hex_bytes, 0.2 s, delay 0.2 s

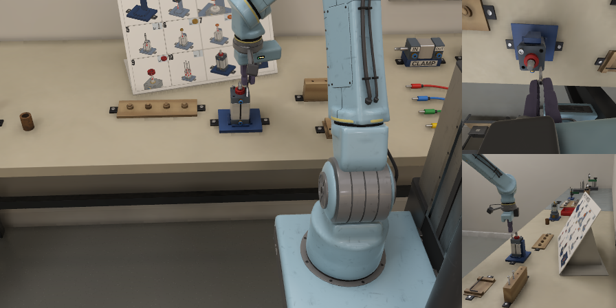R 44 754 1141, 0 100 0, 95 0 30, 7. Camera 901, 1 66 75, 100 -1 0

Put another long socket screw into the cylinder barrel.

7FE7FE844800800800FFF
